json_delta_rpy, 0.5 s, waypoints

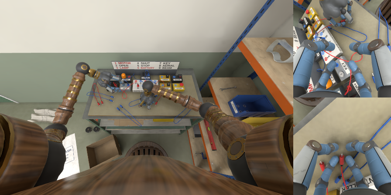R 539 -9 38, 0 0 -100, 98 19 0, 33, tips 0 -26 179, 27 0 179, 0 26 179, -27 0 179. L 612 221 216, 0 -70 -71, -100 0 0, 58, tips 0 39 179, 39 0 179, 0 -38 179, -39 0 179. Base. Head 0 60. Camera 103 2 920, 50 0 -87, 0 -100 0

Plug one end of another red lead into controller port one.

{"right": {"position": {"x": 0.1, "y": 0.0, "z": -0.7}, "rotation": {"roll": 0.0, "pitch": -0.1, "yaw": -0.1}, "grip": 0.07, "thumb": {"thumb_x": 0.0, "thumb_y": 11.6, "thumb_z": -2.8}, "index": {"index_x": -13.9, "index_y": 0.0, "index_z": -4.6}, "middle": {"middle_x": 0.0, "middle_y": -14.5, "middle_z": -4.7}, "ring": {"ring_x": 13.9, "ring_y": 0.0, "ring_z": -4.6}}, "left": {"position": {"x": 0.5, "y": 0.0, "z": 0.0}, "grip": 0.30, "thumb": {"thumb_x": 0.0, "thumb_y": 0.5, "thumb_z": 0.4}, "index": {"index_x": 0.6, "index_y": 0.2, "index_z": 0.7}, "middle": {"middle_x": 0.0, "middle_y": -1.0, "middle_z": 0.1}, "ring": {"ring_x": -0.9, "ring_y": 0.0, "ring_z": 0.1}}, "base": {"forward": 0.1, "left": -0.1, "turn_left": 0.0}, "head": {"pan": 0.1, "tilt": 0.0}}
